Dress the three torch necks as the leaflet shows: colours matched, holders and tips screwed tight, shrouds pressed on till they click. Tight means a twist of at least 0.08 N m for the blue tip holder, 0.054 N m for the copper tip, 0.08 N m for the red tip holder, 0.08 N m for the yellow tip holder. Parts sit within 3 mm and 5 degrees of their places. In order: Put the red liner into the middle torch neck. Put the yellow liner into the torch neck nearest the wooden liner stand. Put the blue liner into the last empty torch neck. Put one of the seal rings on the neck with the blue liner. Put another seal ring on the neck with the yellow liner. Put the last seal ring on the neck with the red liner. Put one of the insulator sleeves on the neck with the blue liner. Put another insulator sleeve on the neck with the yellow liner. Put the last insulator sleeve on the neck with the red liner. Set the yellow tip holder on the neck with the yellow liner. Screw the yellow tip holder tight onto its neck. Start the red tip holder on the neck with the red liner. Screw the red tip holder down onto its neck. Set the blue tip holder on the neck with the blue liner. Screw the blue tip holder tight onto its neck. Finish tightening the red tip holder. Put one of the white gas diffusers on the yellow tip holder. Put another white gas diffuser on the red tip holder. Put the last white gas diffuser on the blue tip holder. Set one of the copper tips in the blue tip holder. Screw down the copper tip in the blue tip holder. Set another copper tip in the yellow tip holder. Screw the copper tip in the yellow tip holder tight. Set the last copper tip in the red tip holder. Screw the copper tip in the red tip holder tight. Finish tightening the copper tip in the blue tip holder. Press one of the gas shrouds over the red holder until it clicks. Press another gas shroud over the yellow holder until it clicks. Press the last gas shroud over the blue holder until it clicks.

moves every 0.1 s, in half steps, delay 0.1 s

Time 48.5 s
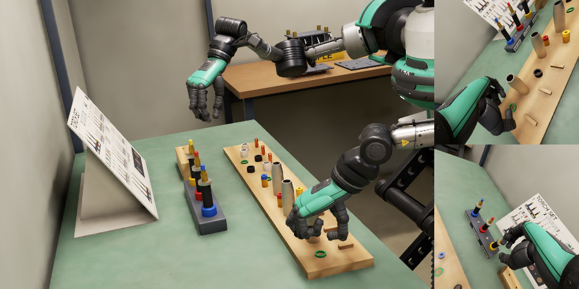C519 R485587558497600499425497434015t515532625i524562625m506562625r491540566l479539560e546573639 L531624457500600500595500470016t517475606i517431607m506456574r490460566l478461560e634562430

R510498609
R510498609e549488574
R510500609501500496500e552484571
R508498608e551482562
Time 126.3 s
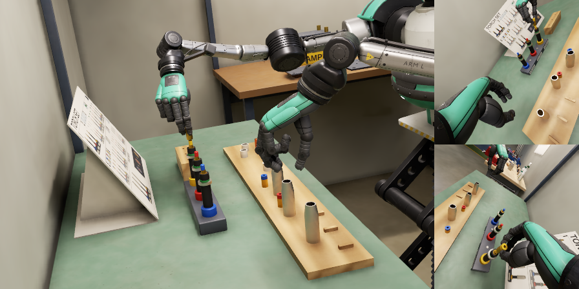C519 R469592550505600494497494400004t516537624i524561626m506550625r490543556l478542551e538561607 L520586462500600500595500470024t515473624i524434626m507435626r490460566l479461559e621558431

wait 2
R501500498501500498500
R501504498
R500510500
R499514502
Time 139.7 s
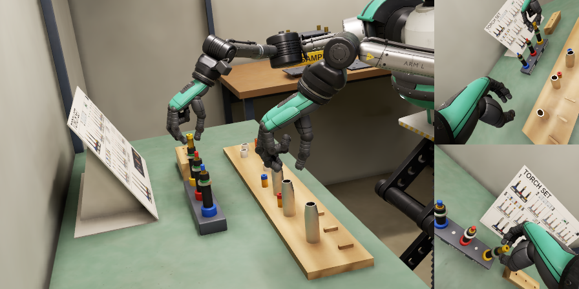C519 R470597549500600501406501465018t515530624i524563625m506563625r490541563l479539556e540565625 L520586462500600500595500470024t515473624i524434626m507435626r490460566l479461559e621558431

R497498501498396499500r500500502l500500502
R496496500496396499500r500500502
R498498499496398499500t500504500i500497500m500496500l500501502
R501498498496408500500
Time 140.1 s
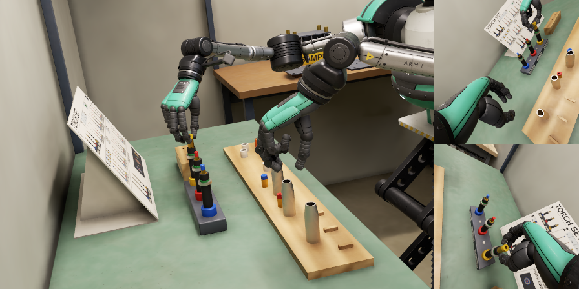C519 R470597549500600501456501410018t515530624i524563625m507563625r490541565l479538558e540566625 L520586462500600500595500470024t515473624i524434626m507435626r490460566l479461559e621558431

R498498499497418501500t500504500i500497500m500496500
R500498500500440500500t500504500i500497500m500495500
R503500499500470500500t500504500i500501500
Rt500499500m500498500
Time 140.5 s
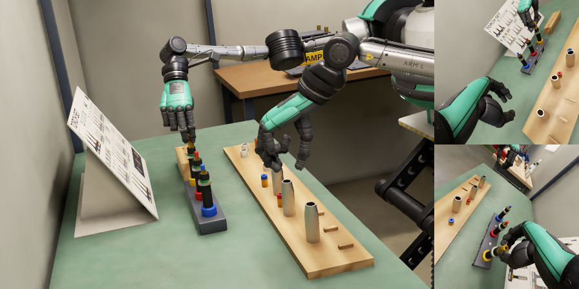C519 R470597549500600500505500400010t515534624i524560625m507558625r490541566l479539560e538562610 L520586462500600500595500470024t515473624i524434626m507435626r490460566l479461559e621558431

Rt501504499i499499500l500500499
Rt501510497i499496499m499497498r500500498l500500498
R500500500502520501500t502515495i499493498m499494497r500500497l501500497
R500500500500552500500t501511496i499495498m499495497
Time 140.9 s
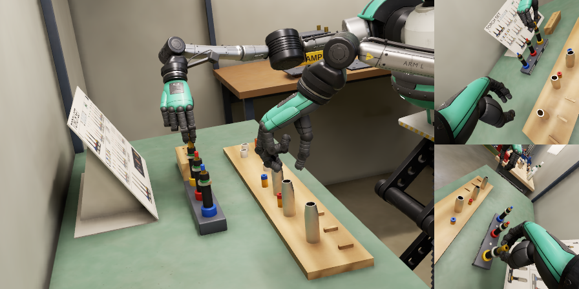C519 R470597549500600500505500400008t515535624i523560625m506557625r490541565l479539558e538561609 L520586462500600500595500470024t515473624i524434626m507435626r490460566l479461559e621558431

R502500501500574500500t501508497i499497499m500497499r500500497l501501497
R502498501500588500500t501509497i499496499r500500497
R503498499500598500500t501510497i499495499m500497499l500500498
R501500498498604499500t501511497m500496498r500500497l500500498
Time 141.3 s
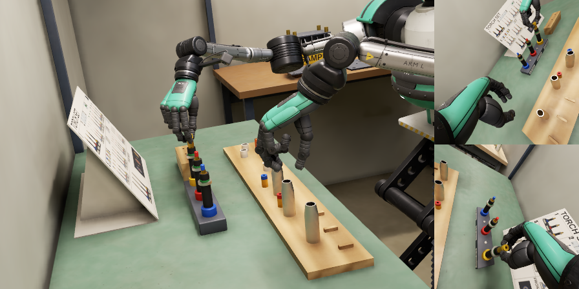C519 R470597549500600501452501412007t515536624i524560625m506556625r490541561l479540555e540567623 L520586462500600500595500470024t515473624i524434626m507435626r490460566l479461559e621558431

R501500496498606499500t501512496i499494498m500495498l500500498
R501500496500606500500t501513496i499493498r500501497l500501498
R500500496500606500500t502513496m500495498l500501498
R500500496501606498500i499494498r500501498
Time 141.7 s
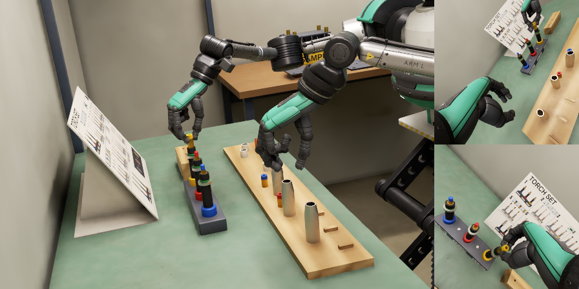C519 R470597549500600500405500470007t514536624i524559625m506556625r490541558l479540553e541567626 L521586462500600500595500470024t515473624i524434626m507435626r490460566l479461559e621558431

R499500497501606498500
R499500497503606499500
R499500497503606499500r499501499l500501499
R499500497503600499500
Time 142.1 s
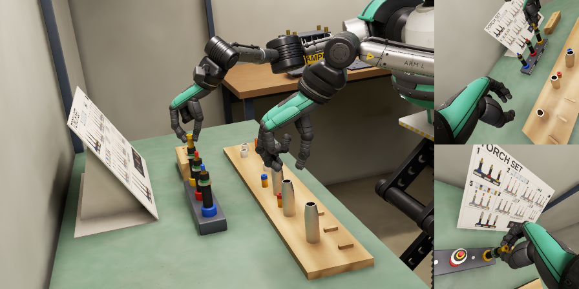C519 R470597549500600499410500543007t514535624i524558625m506556625r490541557l478541551e539565611 L521586462500600500595500470024t515473624i524434626m507435626r490460566l479461559e621558431

R497500497503592499500e520464384
R499500497501572498500t502508498i499498500m500497499
R501500498501544498500t501501500i500500501m500499500l500499500e518466434
Rt501499500i500501500m500500499r501500500
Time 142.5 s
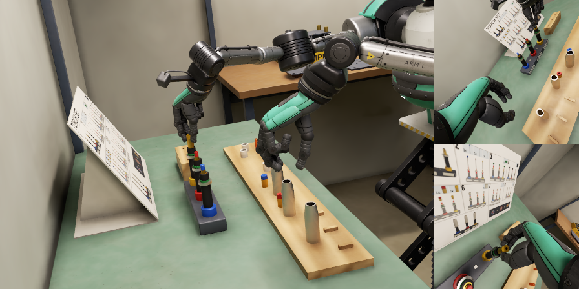C519 R470597549500600499449501586007t512535624i523558625m506557625r490542556l478542551e542560590 L521586462500600500595500470024t515473624i524434626m507435626r490460566l479461559e621558431

R500498500500500500500t501498500i500501499m500501499
R498500499500478500500t501498499i500502499m500502499
R500500500501448498500t501498500i500503500m500502500e480510576
R502500501501422498500t501497500i500502500m500502500
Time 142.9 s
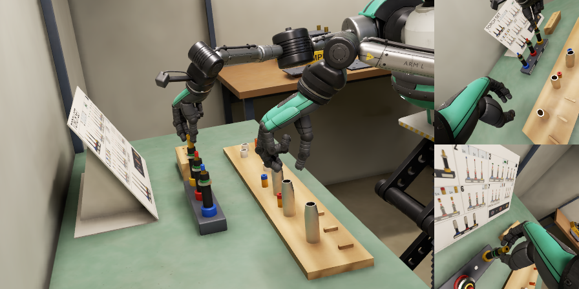C519 R470597548499600500443500582012t513532624i524560624m506559625r491542556l478541551e542558589 L520586462500600500595500470024t515473624i524434626m507435626r490460566l479461559e621558431

R504500501499406497500m500502500
R504500501499398497500t500499500m500503500r499499502l501500501
R501500503498394499500t501500500i500501500l501499505
R502498501498394499500r500499506l501499504
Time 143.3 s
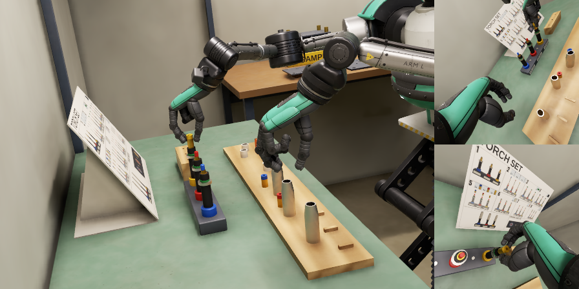C519 R470597549500600501404500527017t514530624i524561624m506562625r490542557l478541551e538562611 L520586462500600500595500470024t515473624i524434626m507435626r490460566l479461559e621558431

R502498501498394499500i500502501r500499504l500499503
R500498500498394499500l501498503
R499498502498394499500r500500502
R497498501498394499500r500500502l501499502
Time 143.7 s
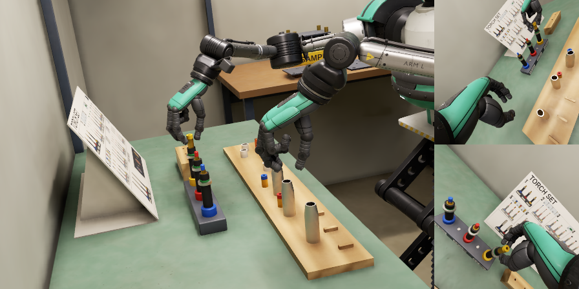C519 R470597549500600501412501453018t514530624i524563625m506563625r490540562l479539556e540565626 L520586462500600500595500470024t515473624i524434626m507435626r490460566l479461559e621558431

R497498501496394499500r500500502l500500502
R497498501496396499500t501503500i500497500m500498500r500500503l500501502
R498498499496406499500t501505500i500495500m500496500l500501502
R499496497497416501500i500495500
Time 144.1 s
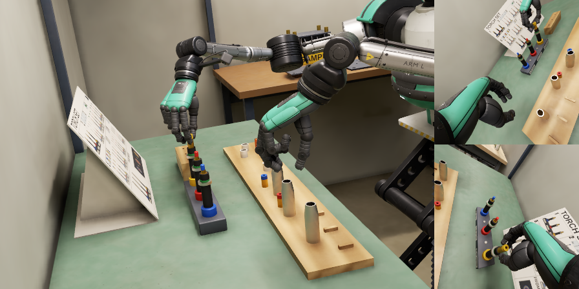C519 R470597549500600501467501406016t515531624i524562626m506562625r490540565l479538559e540567623 L520586462500600500595500470024t515473624i524434626m507435626r490460566l479461559e621558431

R501498498499432502500t500504500i500494499m500496500
R503500499500462500500t500499500i500499499m500496500
R502500501m500496501
R501500503500498500500i500501500m500498501
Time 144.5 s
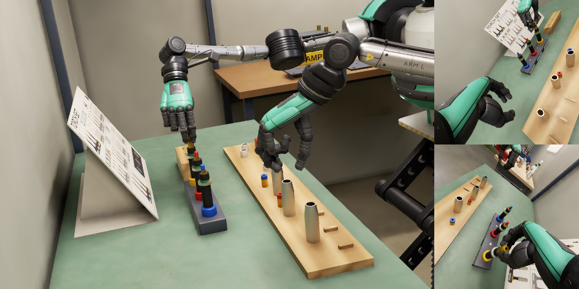C519 R470597549500600500505500400010t515533625i524559625m506557625r490540566l479539560e538561609 L520586462500600500595500470024t515473624i524434626m507435626r490460566l479461559e621558431

Rt500507499i499497500m500499499
Rt501512497i499494499m500497497r500500497l500500498
R500500500500512500500t501516495i499492497m500494496l501500497
R500500500500542500500t501510497i499495498m500495498r500500497
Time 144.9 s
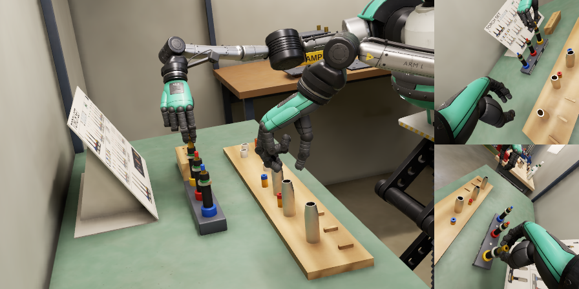C519 R470597549500600500505500400008t515535624i524558625m506557625r490540564l479539559e538561609 L520586462500600500595500470024t515473624i524434626m507435626r490460566l479461559e621558431

R500500500500566500500t501509497m500496498r500500497l501501497
R502500501500584500500r500500497
R500500500500596500500t501511497i499495499r500500497l500500498
R500500500500602500500t501512496i499494498m499495498r500500497l500500498
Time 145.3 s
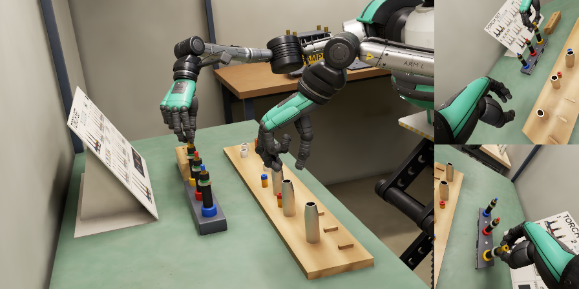C519 R470597549500600501456501410008t515535624i524558625m507557625r490540561l479540555e540567622 L520586462500600500595500470024t515473624i524434626m507435626r490460566l479461559e621558431

R501500498500604500500t501513496i499493498m499494498l500500498
R501500498500606500500r500501497l500501498
R501500498500606500500l500501498
R499500497500606500500t502513496
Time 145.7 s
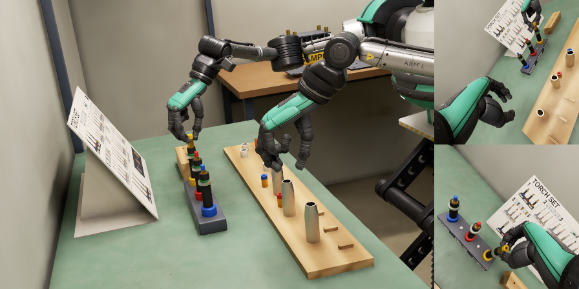C519 R470597549500600500407500464007t515535624i524557625m506557625r491541558l479540553e541567627 L521586462500600500595500470024t515473624i524434626m507435626r490460566l479461559e621558431

R498500499500606500500r499501499l500501499
R498500499503608499500
R498500499503608499500e498476392
R499500497503602499500t502515495m500496498r500502499
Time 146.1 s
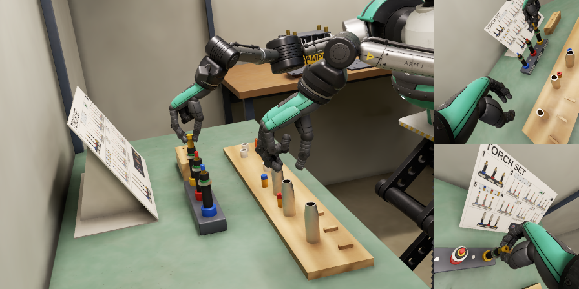C519 R470597549500600499408500538007t514535624i524556625m506556625r490542556l478541551e539566613 L521586462500600500595500470024t515473624i524434626m507435626r490460566l479461559e621558431

R498500499501592498500
R500502500501580498500t502510497i499497499m500497499r500501500
R502502501503554499500t501503500i500499500m500498500r500499500e521466422
R502500501503526499500t501499500i500501500m500499500
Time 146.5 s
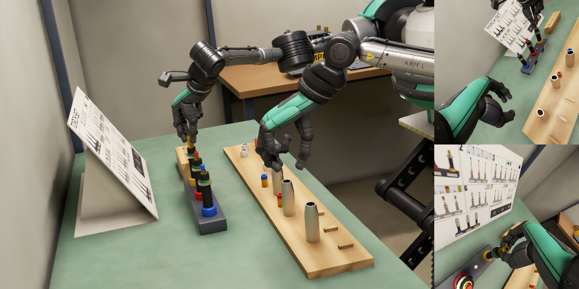C519 R470597548499600499447500585007t513535624i524556625m506558625r490543556l478541551e541560591 L521586462500600500595500470024t515473624i524434626m507435626r490460566l479461559e621558431

R500500500501504498500t501498500i500501500m500500499r500499500
R500500500499486497500t501498500i500502500m500502499
R500500500498456499500t501498500i500503500e479510571
R502500501500428500500t500497500i500504500m500504500
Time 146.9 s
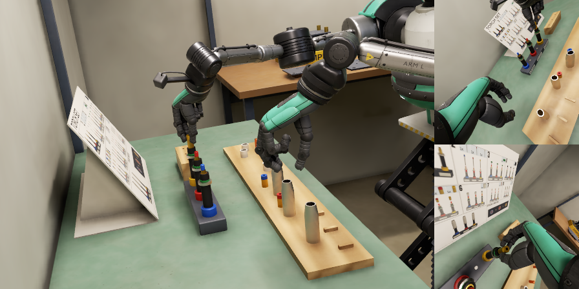C519 R470597548500600500446500584011t514532625i524558625m506559625r490542556l478541551e542558587 L520586462500600500595500470024t515473624i524434626m507435626r490460566l479461559e621558431

R503502503500410500500t500498500
R501500503498400499500i500503500m500503500r500499502l500499501
R501500503498396499500t501500500r500497503l500499504
R501498503498394499500r500499506l500499503
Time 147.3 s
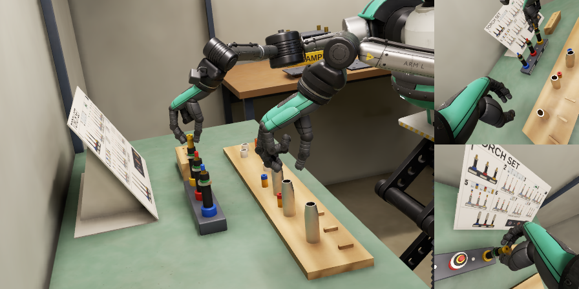C519 R470597549500600500406500533017t514530625i524562625m506563625r490541557l478541552e538561609 L520586462500600500595500470024t515473624i524434626m507435626r490460566l479461559e621558431

R501498503498394499500i500501500l501499506
R499496502498394499500r500500503
R497498501498394499500r500500502l501499504
R497498501497394501500r500500502l500500502e506506519
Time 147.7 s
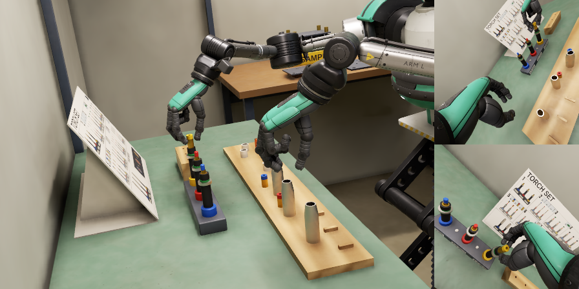C519 R470597549501600501409501458018t515530625i524563625m506563625r490540563l479539558e540565626 L520586462500600500595500470024t515473624i524434626m507435626r490460566l479461559e621558431

R497498501496394500500r500500502l500500501
R497496501496396499500t500502500r500500503
R498500499498402499500t500506500i500496500m500496500r500500502
R498498499498412499500
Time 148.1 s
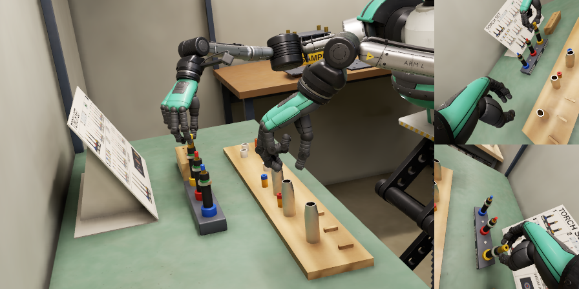C519 R470597549500600501462501407017t515531625i524563625m506563625r490540566l479539559e540566625 L521586462500600500595500470024t515473624i524434626m507435626r490460566l479461559e621558431

R498498499497424501500t500505500i500496500m500496500
R501498498497454501500t500505500i499500500m500496500
R503498499500482500500t500500499m500496500
Rt500501499m500496500
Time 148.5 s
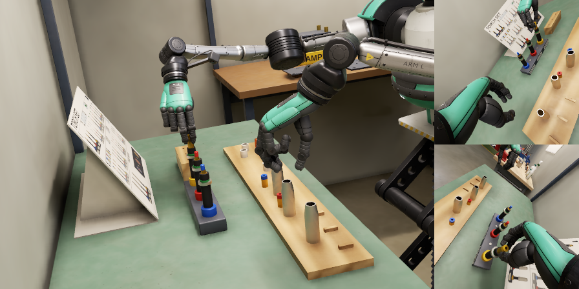C519 R470597549500600500505500400010t515534625i524560625m506558625r490540566l479539559e538561609 L520586462500600500595500470024t515473624i524434626m507435626r490460566l479461559e621558431

Rt500506498i500498499m500499499
R500500500500506500500t501512497i500496499m500497498r500500498l500500499
R500500500502532501500t501511497m500498498r500500497l501500497
R502498501502560501500m500497499
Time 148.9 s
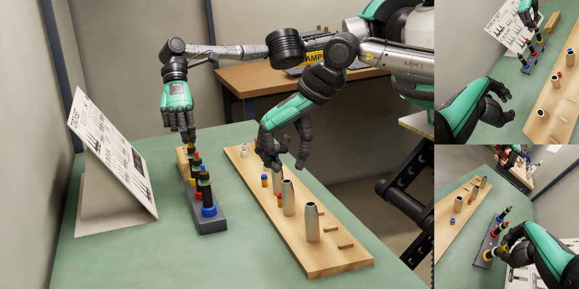C519 R470597549500600500502500400008t515535625i524560625m506557625r490540565l479539559e538561609 L520586462500600500595500470024t515473624i524434626m507435626r490460566l479461559e621558431

R502498501500578500500t501512497i499496499m500497499r500500497e510524587
R503500499500592500500t502512496i499495498m500496498r500500497l500500498
R503500499500602500500t503513496i499494498m500495498l500500498
R501500496499606502500t503514496i498493498r500500497l500500498
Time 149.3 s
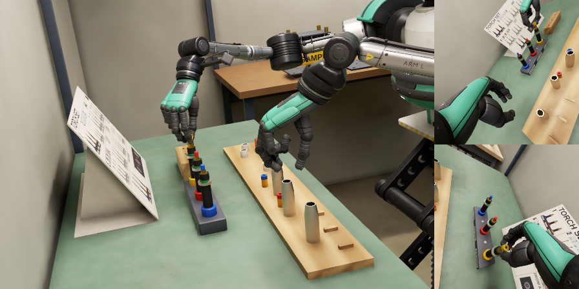C519 R470597549500600502446501416006t514537624i524560625m506557625r490540561l479539556e540566625 L520586462500600500595500470024t515473624i524434626m507435626r490460566l479461559e621558431

R501498496499606502500t503515495m500494497r500500497l500501498
R500498496500606500500l500501498
R500500496500606500500r500501498l500501498e488480448
R500498496502606501500t504515495m500495498l500501498
